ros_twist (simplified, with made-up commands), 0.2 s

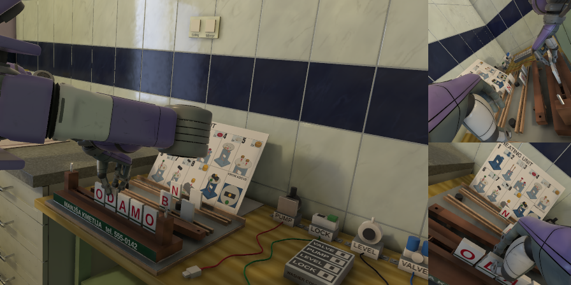R 429 2 111, 3 0 -100, 100 -3 3, 3, tips 15 35 124, 24 52 126, 6 54 125, -10 43 55. L 514 286 191, 15 -26 -95, -48 82 -30, 36, tips 15 -21 124, 24 -72 126, 7 -73 125, -10 -40 66. Base. Camera -95 -699 446, 79 58 -21, 61 -79 11

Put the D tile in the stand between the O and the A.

right_twist: {linear: {x: -0.001, y: 0.001, z: -0.018}, angular: {x: 0.00, y: 0.00, z: 0.00}}
right_gripper: {position: 0.000}
right_thumb: {thumb_x: 0.000, thumb_y: 0.000, thumb_z: 0.000}
right_index: {index_x: 0.000, index_y: 0.000, index_z: 0.000}
right_middle: {middle_x: 0.000, middle_y: 0.000, middle_z: 0.000}
right_ring: {ring_x: 0.000, ring_y: 0.000, ring_z: 0.000}
left_twist: {linear: {x: 0.000, y: 0.000, z: 0.000}, angular: {x: 0.00, y: 0.00, z: 0.00}}
left_gripper: {position: 0.036}
left_thumb: {thumb_x: 0.000, thumb_y: 0.000, thumb_z: 0.000}
left_index: {index_x: 0.000, index_y: 0.000, index_z: 0.000}
left_middle: {middle_x: 0.000, middle_y: 0.000, middle_z: 0.000}
left_ring: {ring_x: 0.000, ring_y: 0.000, ring_z: 0.000}
cmd_vel: {linear: {x: 0.000, y: 0.000}, angular: {z: 0.00}}
